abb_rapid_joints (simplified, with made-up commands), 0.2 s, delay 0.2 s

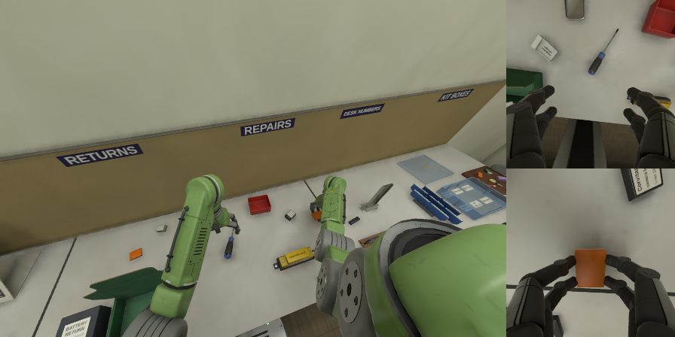R joints 38 16 23 50 146 107 102, 462 -501 41, 0 0 -100, 100 10 0, 38, tips 18 -27 146, 18 27 146, -18 27 146, -18 -28 145. L joints -29 -31 92 57 108 162 -126, 401 18 269, -1 0 -100, 12 -99 0, 108, tips 18 62 147, 18 -62 147, -18 -62 147, -18 62 147. Torso joints 822. Base. Camera 113 -27 871, 68 -20 -71, -28 -96 0
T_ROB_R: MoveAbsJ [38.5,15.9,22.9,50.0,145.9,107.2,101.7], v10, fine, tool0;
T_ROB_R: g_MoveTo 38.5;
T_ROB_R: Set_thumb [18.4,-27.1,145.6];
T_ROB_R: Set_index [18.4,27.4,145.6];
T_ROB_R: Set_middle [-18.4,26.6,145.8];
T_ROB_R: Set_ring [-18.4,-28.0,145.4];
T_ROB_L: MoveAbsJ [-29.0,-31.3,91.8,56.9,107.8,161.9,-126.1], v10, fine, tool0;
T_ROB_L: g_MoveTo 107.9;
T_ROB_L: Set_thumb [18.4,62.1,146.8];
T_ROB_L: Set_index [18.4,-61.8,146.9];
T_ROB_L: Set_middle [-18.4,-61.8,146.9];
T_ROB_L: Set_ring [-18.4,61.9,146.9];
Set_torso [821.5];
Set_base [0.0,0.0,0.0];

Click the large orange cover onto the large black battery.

T_ROB_R: MoveAbsJ [31.7,12.5,30.1,53.1,140.2,117.9,93.3], v300, fine, tool0;
T_ROB_R: g_MoveTo 23.2;
T_ROB_R: Set_thumb [18.4,-7.1,138.7];
T_ROB_R: Set_index [18.4,-0.6,135.6];
T_ROB_R: Set_middle [-18.4,-2.4,134.7];
T_ROB_R: Set_ring [-18.4,1.0,135.4];
T_ROB_L: MoveAbsJ [-16.0,-30.8,81.8,64.0,114.6,153.9,-114.0], v300, fine, tool0;
T_ROB_L: g_MoveTo 82.8;
T_ROB_L: Set_thumb [18.4,51.9,146.9];
T_ROB_L: Set_index [18.4,-44.5,146.9];
T_ROB_L: Set_middle [-18.4,-44.5,146.9];
T_ROB_L: Set_ring [-18.4,44.5,146.9];
Set_torso [823.6];
Set_base [-0.2,0.2,0.0];
